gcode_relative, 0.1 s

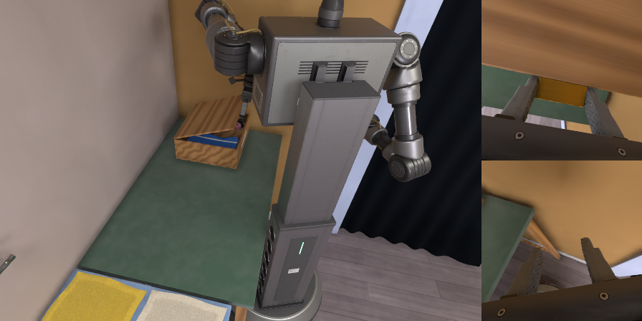R 340 -248 188, 68 13 -72, 20 -98 2, 50. L 429 137 244, 5 14 -99, 94 -35 0, 60. Base. Camera -757 387 969, 74 -16 -65, -16 -99 6

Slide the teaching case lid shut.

T2 G91 G1 X-1.4 Y-3.4 Z-11.4 A-0.4 B0.1 C0.0 S54.9
